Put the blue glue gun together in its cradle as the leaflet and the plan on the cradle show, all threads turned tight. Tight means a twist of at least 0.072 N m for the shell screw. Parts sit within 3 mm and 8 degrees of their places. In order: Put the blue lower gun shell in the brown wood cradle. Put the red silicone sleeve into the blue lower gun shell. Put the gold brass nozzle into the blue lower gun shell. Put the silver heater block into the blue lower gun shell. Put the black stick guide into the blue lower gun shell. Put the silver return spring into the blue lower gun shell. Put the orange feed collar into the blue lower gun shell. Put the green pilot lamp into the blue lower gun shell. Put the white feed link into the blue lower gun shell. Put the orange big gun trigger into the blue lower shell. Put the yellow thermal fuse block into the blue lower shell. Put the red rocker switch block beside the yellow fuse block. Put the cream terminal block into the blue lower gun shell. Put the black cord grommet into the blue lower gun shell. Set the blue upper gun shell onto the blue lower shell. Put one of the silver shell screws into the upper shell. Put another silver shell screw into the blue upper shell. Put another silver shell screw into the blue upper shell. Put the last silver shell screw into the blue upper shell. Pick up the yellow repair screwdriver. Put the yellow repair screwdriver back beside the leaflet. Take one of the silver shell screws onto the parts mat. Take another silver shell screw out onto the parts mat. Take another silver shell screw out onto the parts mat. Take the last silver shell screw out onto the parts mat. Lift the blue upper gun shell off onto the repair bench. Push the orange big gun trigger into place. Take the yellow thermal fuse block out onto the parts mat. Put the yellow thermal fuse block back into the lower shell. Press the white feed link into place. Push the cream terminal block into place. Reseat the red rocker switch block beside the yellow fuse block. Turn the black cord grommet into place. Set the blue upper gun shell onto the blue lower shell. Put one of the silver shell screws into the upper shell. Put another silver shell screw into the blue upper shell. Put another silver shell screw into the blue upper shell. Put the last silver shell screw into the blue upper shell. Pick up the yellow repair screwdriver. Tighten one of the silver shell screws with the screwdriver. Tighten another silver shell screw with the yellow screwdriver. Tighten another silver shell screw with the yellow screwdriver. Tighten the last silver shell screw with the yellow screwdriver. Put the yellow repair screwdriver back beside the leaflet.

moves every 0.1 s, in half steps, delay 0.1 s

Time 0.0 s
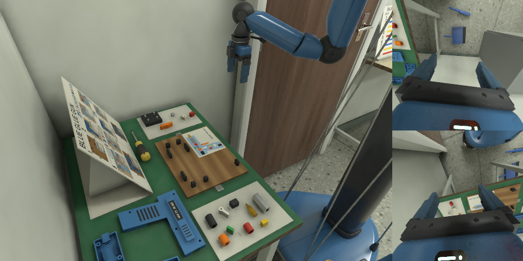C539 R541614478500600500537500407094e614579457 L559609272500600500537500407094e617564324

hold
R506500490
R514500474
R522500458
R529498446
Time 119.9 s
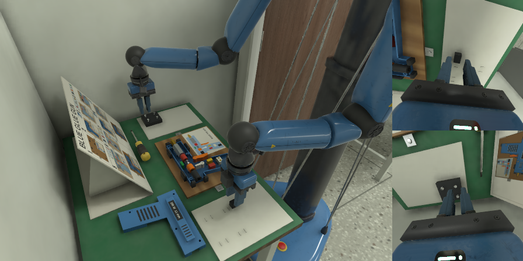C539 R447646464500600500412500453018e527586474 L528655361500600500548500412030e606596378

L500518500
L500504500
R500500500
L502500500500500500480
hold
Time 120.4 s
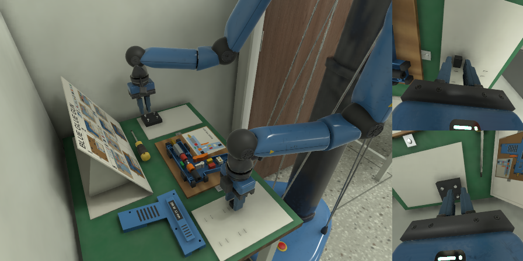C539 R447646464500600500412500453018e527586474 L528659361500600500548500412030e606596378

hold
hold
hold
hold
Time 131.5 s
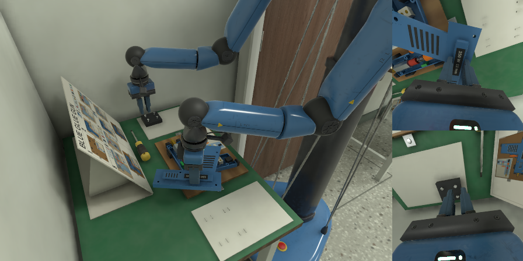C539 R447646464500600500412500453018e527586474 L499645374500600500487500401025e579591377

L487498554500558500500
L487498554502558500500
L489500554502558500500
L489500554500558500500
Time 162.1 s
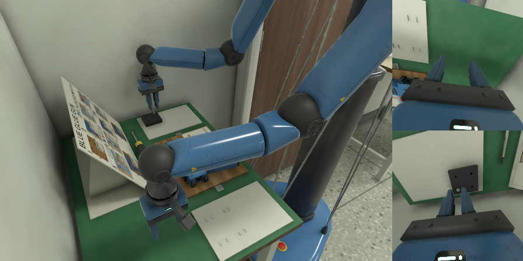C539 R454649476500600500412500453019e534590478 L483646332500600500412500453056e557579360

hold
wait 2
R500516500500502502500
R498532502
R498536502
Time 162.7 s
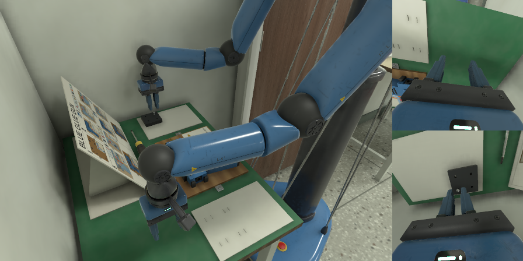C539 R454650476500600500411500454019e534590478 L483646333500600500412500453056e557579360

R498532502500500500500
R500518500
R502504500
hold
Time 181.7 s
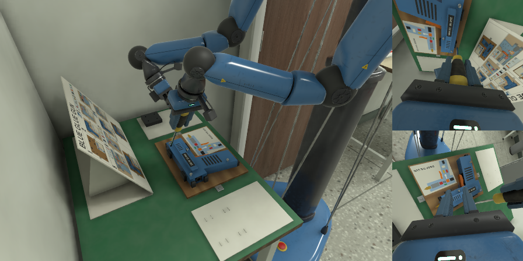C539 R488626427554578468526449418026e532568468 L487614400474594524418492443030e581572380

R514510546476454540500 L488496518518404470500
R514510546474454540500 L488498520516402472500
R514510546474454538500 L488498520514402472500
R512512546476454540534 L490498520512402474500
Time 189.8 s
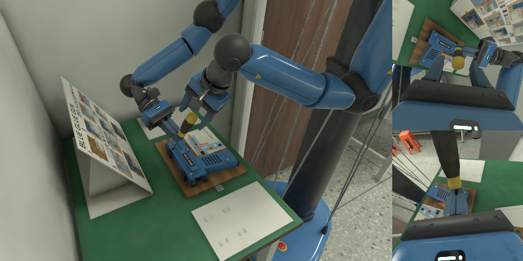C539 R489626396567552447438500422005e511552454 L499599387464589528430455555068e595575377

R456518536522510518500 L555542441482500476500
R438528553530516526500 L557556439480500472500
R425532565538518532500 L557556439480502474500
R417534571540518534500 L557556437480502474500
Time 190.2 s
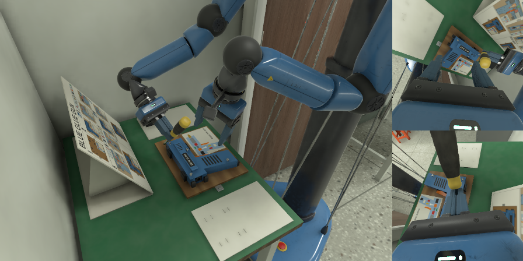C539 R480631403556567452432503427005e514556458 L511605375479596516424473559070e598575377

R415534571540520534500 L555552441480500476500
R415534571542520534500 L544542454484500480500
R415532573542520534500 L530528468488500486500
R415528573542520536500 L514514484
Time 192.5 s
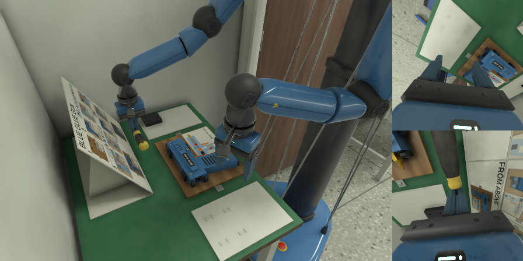C539 R441651436500600500412500453005e510558459 L524624360500600500422500562070e601581377

R500540500e500540500 L502542500e500540500
R500526500e508544502 L502526500e498536500
L502510502
R502500500
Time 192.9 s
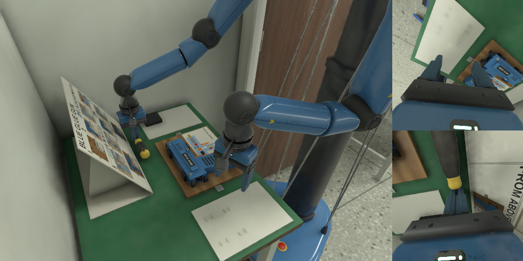C539 R441660435500600500412500453005e510568459 L524633360500600500422500562070e601590377

hold
hold
hold
R500506500
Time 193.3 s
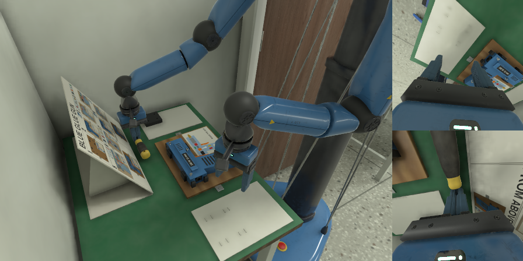C539 R441660435500600500412500453005e510568459 L525633361500600500422500562070e601590377

R500510500
R500510500
R500508500
hold
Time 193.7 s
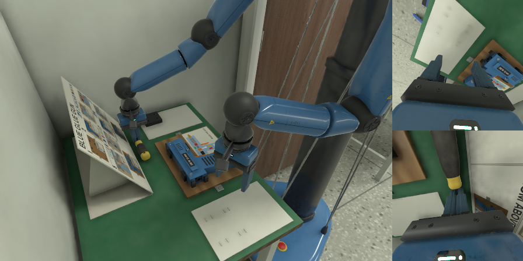C539 R441662435500600500412500453005e508566458 L525633361500600500422500562070e601590377

R500500500
hold
hold
R500498500500500500519
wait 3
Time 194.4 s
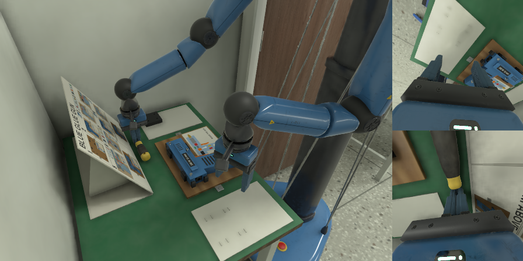C539 R441663435500600500412500453005e508566458 L525633361500600500422500562070e601590377

hold
hold
R500496500
R500478500
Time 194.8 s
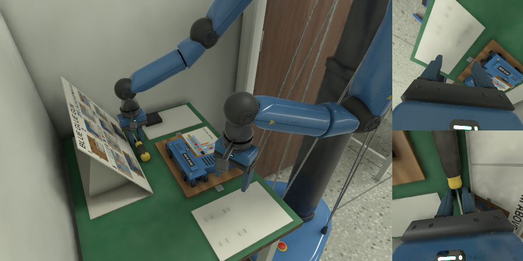C539 R441663435500600500412500453024e508566458 L525633361500600500422500562070e601590377

R500454500500500500540
R502430502500500500540
R502416502500500500540
R502430500500500500540
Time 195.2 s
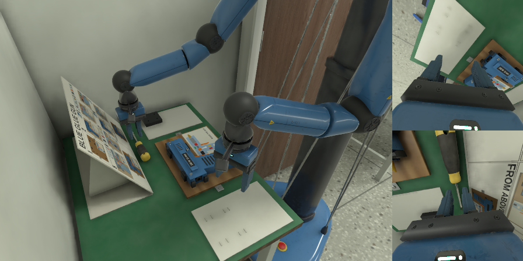C539 R441653435500600500412500453024e514571460 L524633361500600500422500562070e601590377

R502452500500500500539
R500476500
hold
hold
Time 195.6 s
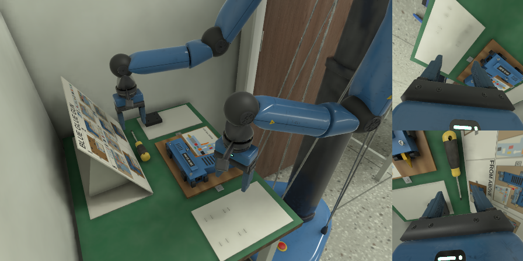C539 R441642436499600500412499453070e517574461 L525633361500600500422500562070e601590377

hold
R518498484500500500460 L508500486
R536498466500500500460 L514500472
R553500447500500500460 L520498462
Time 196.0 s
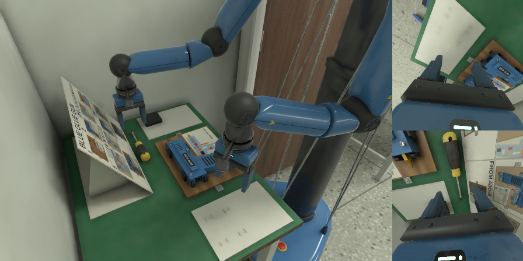C539 R443642434500600500412500453070e518574461 L525633359500600500422500562070e602590377

R565498435 L526498456
R571500429500500500460 L522500464
R573500427500500500472 L514500476
R573500429 L506500488
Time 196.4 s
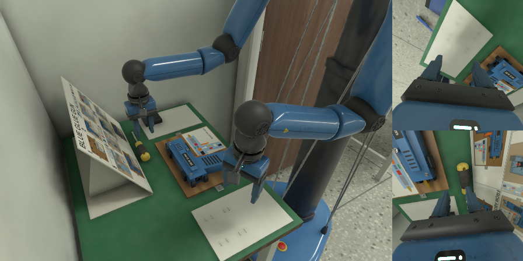C539 R456641421499600500412500453032e527579458 L530633351500600501422499562070e604590377

R571500431
R571500431
R571500429
R571500427
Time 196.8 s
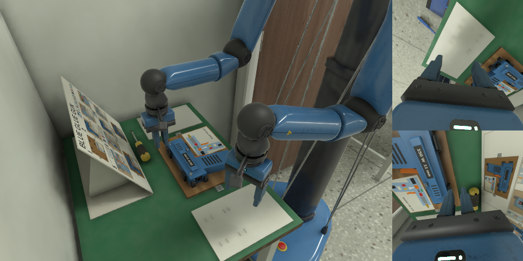C539 R473641405499600500412500453018e536582454 L530633349500600500422500562070e604590377

R571500427
R569498431
R565498435
R552500450
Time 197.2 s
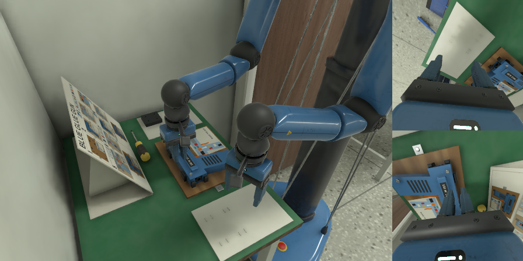C539 R489641389499600501412500453018e541582450 L530633349500600500422500562070e604590377

R534500468
R516500484
hold
hold
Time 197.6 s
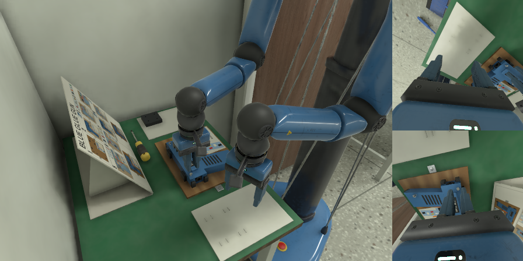C539 R497641381499600500412500453018e544581446 L530633349500600500422500562070e604590377

R500498502
hold
R500500500
R500510500e500510500 L500508500e500510500
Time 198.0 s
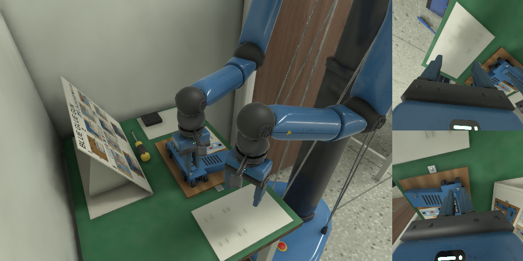C539 R497641381500600500412500453018e544581446 L530633349500600500422500562070e604590377

R500522500e500524502 L500522500e500522500
R500526502e500530502 L500528500e500528500
R500518500e500522500 L500520500e500522500
R500508500
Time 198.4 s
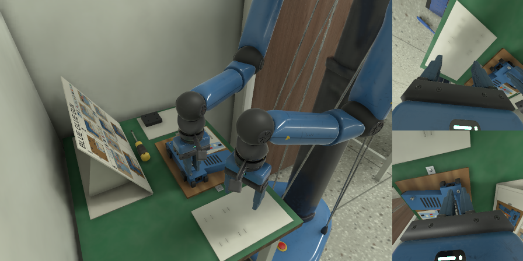C539 R497645381500600500412500453018e544585446 L530638349500600500422500562070e604594377

hold
hold
hold
hold
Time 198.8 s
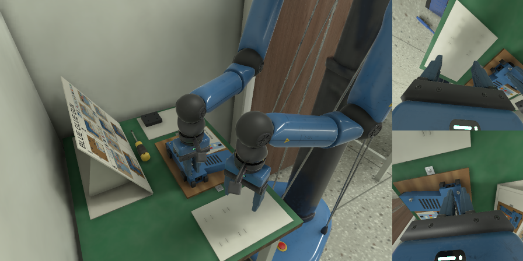C539 R497646381500600500412500453018e544586446 L530638349500600500422500562070e604595377

hold
hold
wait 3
R500508500
R500516500
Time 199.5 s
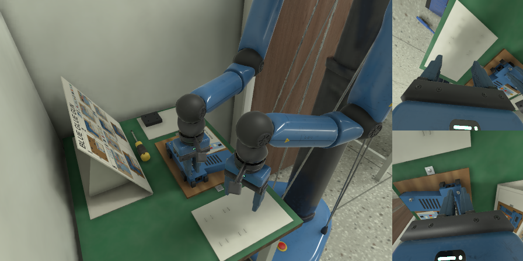C539 R497647381500600500412500453018e544586446 L530638349500600500422500562070e604595377

R500518500
R500516500
R500514500
R502512500
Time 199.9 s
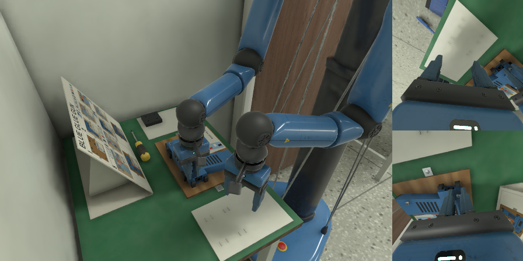C539 R497651381500600500412500453018e543586446 L530638349500600500422500562070e604595377

hold
hold
R500500500500500498482
hold
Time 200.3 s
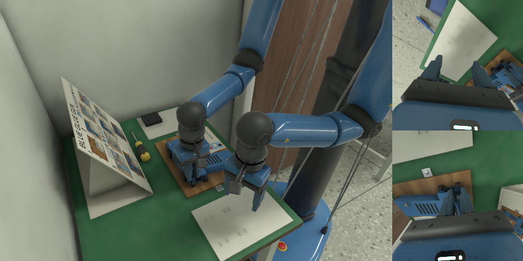C539 R497652381500600500412500453018e543586446 L530638349500600500422500562070e604595377

hold
hold
hold
hold
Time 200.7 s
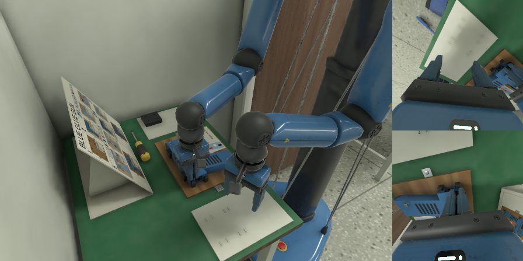C539 R497652381500600500412501453008e543586446 L530639349500600500422500562070e604595377

hold
hold
hold
R498498500
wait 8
R498498500
hold
hold
hold
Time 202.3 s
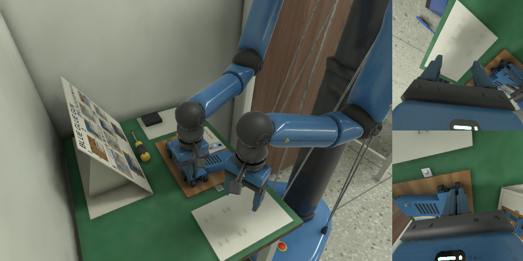C539 R497652381501600500412501453008e543586446 L530638349500600500422500562070e604595377

hold
R496498498
hold
R496496498498500502500
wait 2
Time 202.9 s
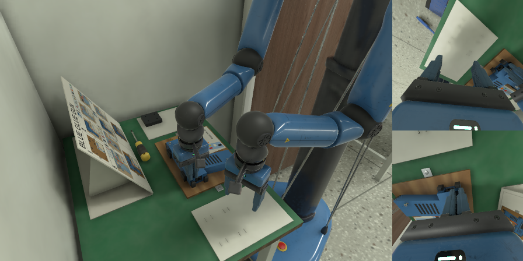C539 R497652381501600500412500453008e543586446 L530638349500600500422500562070e604595377

hold
R496494498
R496492498
R496492498
R498494500
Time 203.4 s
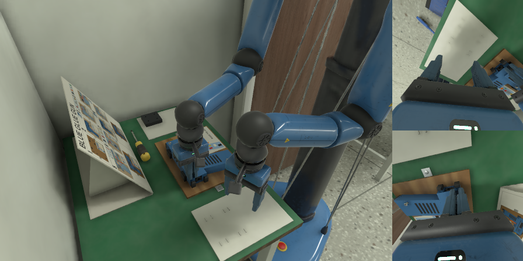C539 R497651381500600500412500453008e543586446 L530638349500600500422500562070e604595377

hold
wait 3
R500498500
R502496500
R502496502
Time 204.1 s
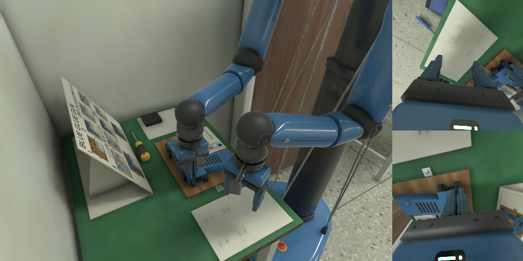C539 R497651381500600500412500453008e543586446 L530638349500600500422500562070e604595377

R504496502
R504496502
R502494502
R500492500
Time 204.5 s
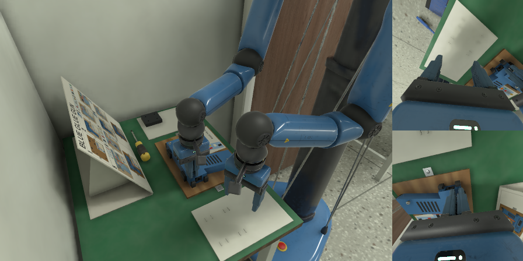C539 R497650381500600499412500453008e544586447 L530639349500600500422500562070e604595377

R500492500
R500490500
R500490500
R500492500
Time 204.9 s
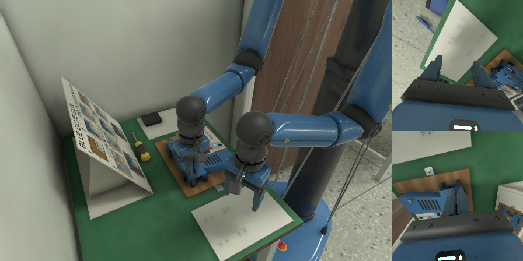C539 R497648381500600499412500453008e544587447 L530639349500600500422500562070e604595377

R500490500
R500490500
R500492500
hold
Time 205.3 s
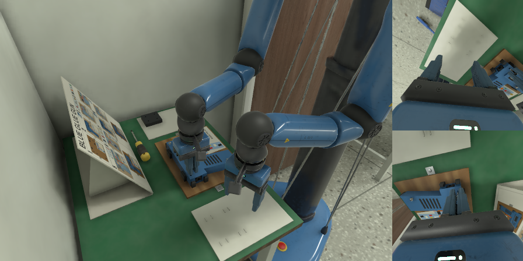C539 R497646381500600499412500453008e544587447 L530638349500600500422500562070e604595377

hold
hold
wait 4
R490490518
R478482540
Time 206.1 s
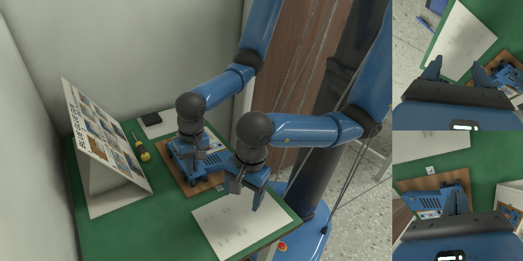C539 R497645382500600500412500453008e544586447 L530639349500600500422500562070e604595377

R465486566
R451496586
R445500597
R445500597502500500500
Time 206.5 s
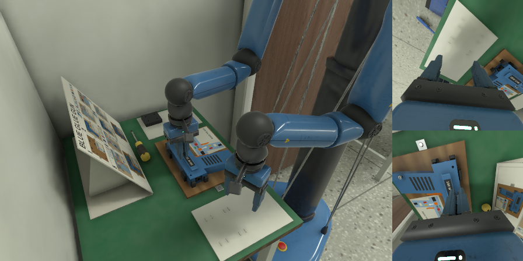C539 R488643398500600499412500453008e543589454 L530638349500600500422500562070e604595377

R447500597
R447500597
R445500595
R445500597
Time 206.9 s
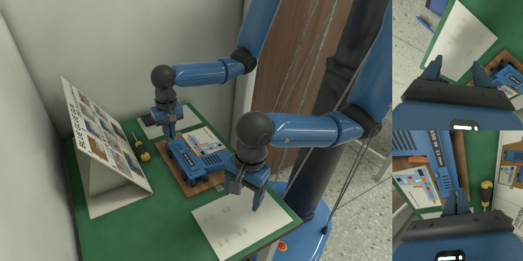C539 R475643419500600499412500453008e542591462 L530639349500600500422500562070e604595377

R445500597
R445500595
R445500595
R445500597
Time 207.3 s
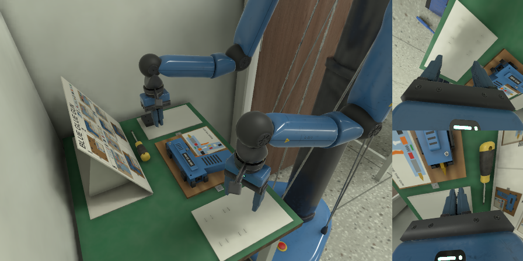C539 R463643441500600499412500453008e538590467 L530638349500600500422500562070e604595377

R445498597
R447500595
R451508588
R457518576
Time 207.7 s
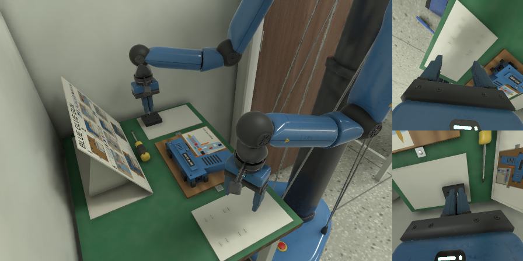C539 R451643462500600499412500453008e531588473 L530638349500600500422500562070e604595377

R472532546
R490538518
R498524502
hold
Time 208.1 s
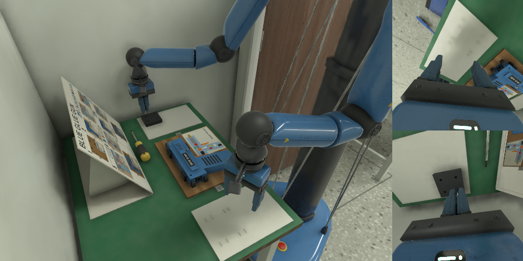C539 R445650471500600500412500453008e525585476 L530638349500600500422500562070e604595377

hold
hold
hold
hold
hold
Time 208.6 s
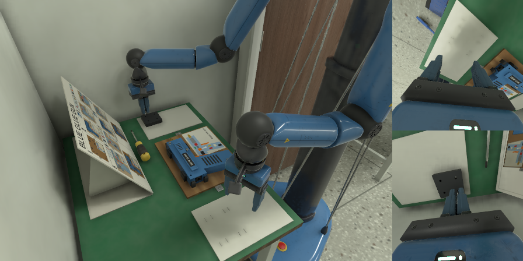C539 R445651471500600500412500453008e525585476 L530638349500600500422500562070e604595377

hold
R502500500498500498500
hold
hold
hold
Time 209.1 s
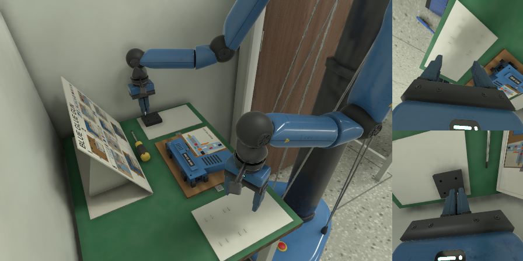C539 R446651470501600499412500453008e525585476 L530638349500600500422500562070e604595377

R500502500
R500508500
R500510500
R500510500
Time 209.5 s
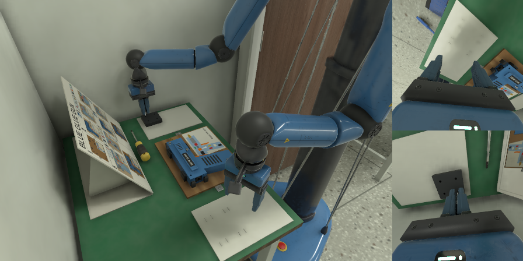C539 R446652470501600499412500453008e524585476 L530638349500600500422500562070e604595377

R500510500
R500510500
R500510500
R500510500
